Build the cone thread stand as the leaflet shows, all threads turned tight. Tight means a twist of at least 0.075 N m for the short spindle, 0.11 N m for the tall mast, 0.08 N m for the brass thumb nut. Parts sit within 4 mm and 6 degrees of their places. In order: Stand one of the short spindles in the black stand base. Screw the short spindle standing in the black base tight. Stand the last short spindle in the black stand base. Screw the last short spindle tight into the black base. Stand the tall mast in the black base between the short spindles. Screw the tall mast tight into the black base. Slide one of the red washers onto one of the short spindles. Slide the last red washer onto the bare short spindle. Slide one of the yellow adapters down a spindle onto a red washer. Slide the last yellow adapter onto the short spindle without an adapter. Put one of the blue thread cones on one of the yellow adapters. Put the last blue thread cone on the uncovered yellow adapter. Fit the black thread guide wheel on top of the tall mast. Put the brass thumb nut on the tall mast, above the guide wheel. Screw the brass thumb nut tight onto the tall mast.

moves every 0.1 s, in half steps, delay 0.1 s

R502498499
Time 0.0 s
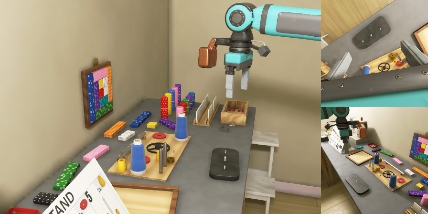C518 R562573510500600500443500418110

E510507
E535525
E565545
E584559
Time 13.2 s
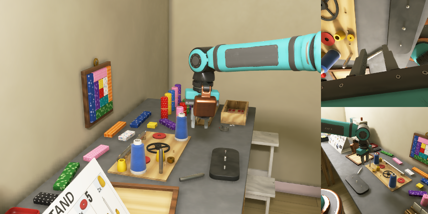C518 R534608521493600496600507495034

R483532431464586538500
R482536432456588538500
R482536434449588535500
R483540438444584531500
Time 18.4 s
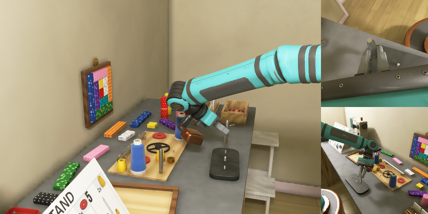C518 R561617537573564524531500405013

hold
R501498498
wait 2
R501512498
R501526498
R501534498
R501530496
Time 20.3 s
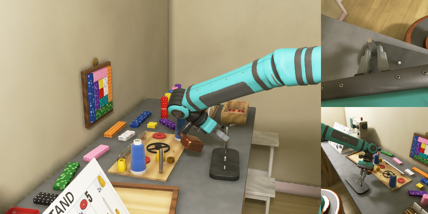C518 R561624536573565523531500405013

R501508498
R501508498
R501508498
R500508500
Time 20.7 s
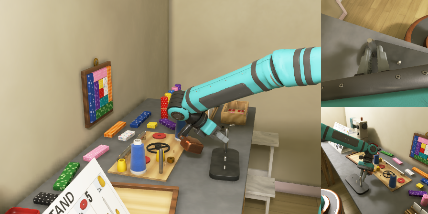C518 R561626536573565523530500405013

R501506498
hold
R501498498
hold
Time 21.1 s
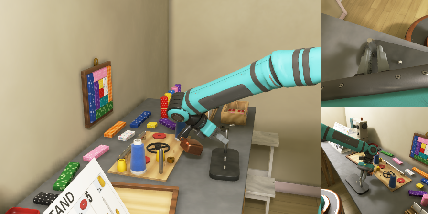C518 R561627536573564523531500405013

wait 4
R501498498500500500515
hold
hold
hold
R503496499498500506500
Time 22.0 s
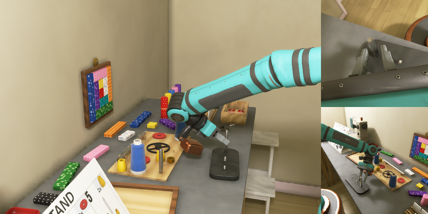C518 R561627536573564523531500405028

R503496499495500515500
R503494499491500529500
R503492499487500542500
R502492501483500553500
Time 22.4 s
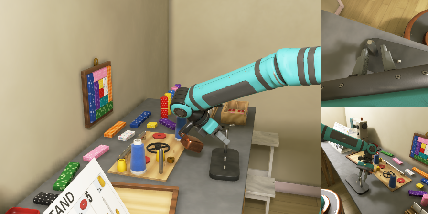C518 R561626536566572521531500405028

R502492501480500561500
R503492499479500565500
R503490499479500565500
R501490498482500562500
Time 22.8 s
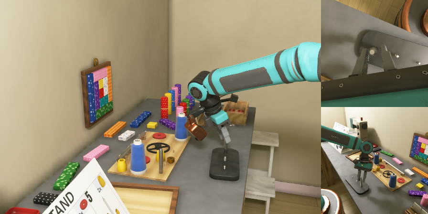C518 R561626536536593511531499405028

R500492500485500554500
R500494500488500542500
R503494499490500530500
R501496498494500519500
